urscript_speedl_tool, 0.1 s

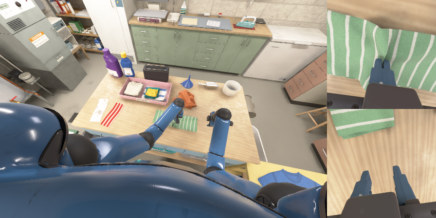R 345 747 348, 5 97 24, 22 -25 94, 41. L 100 811 410, 0 100 1, 98 0 -22, 2. Base. Camera 851, 0 85 53, 100 0 0

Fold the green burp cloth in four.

speedl(in_tool([0.000, 0.000, 0.000, 0.00, 0.00, 0.00]), a=5) # right
rq_move(144) # right
speedl(in_tool([-0.003, 0.001, -0.051, 0.00, 0.00, 0.00]), a=5) # left
rq_move(255) # left
set_base([0.000, 0.000, 0.00])
